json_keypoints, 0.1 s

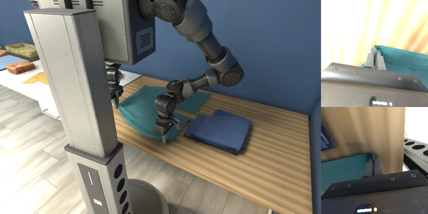R 121 -220 815, 0 0 -100, -99 14 0, 3. L 299 190 817, 0 0 -100, 99 -14 0, 6. Base. Camera -551 -500 1460, 77 35 -53, 41 -91 -1
{"right": {"points": [120.7, -219.9, 934.5, 132.4, -221.2, 814.5, 109.6, -218.0, 814.5]}, "left": {"points": [298.3, 189.9, 937.4, 311.9, 188.3, 817.5, 285.7, 191.9, 817.4]}, "base": [0.0, 0.0, 0.000]}

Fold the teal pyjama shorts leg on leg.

{"right": {"points": [121.8, -220.5, 935.9, 133.1, -222.1, 815.9, 110.0, -218.9, 816.0]}, "left": {"points": [298.9, 190.2, 934.8, 311.5, 188.4, 814.9, 286.4, 191.8, 814.8]}, "base": [0.2, 0.0, 0.001]}
